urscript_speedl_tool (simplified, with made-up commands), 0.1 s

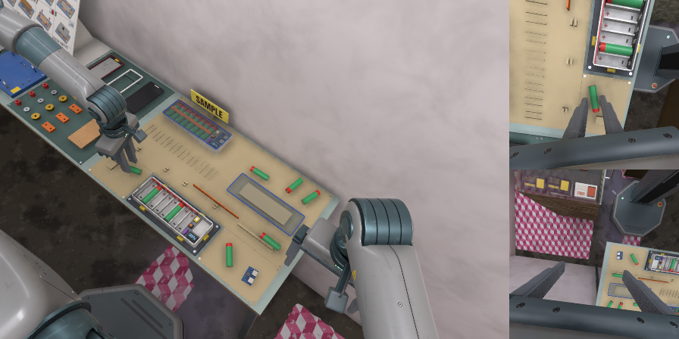R 185 646 169, 0 100 0, -80 0 60, 128. L -291 910 572, 0 100 0, -34 0 -94, 27. Base. Camera 949, 8 84 53, 100 -9 0

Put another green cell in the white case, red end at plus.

right: speedl(in_tool([0.000, 0.000, 0.000, 0.00, 0.00, 0.00]), a=5)
right: rq_move(0)
left: speedl(in_tool([0.000, -0.001, 0.041, 0.00, 0.00, 0.00]), a=5)
left: rq_move(201)
set_base([0.000, 0.000, 0.00])
